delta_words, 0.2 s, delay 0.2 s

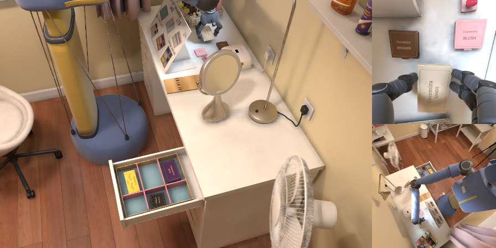R 163 1364 1825, 1 100 9, -97 3 -24, 69, tips 0 -46 176, 15 46 178, -15 46 178. Base. Camera 1558, 1 77 63, 100 -2 0

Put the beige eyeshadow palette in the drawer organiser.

R right 23 up 56 near 83 tipaway 2 cw 2 tipright 7 close 15t500523495i500481497m500479496 B500500500
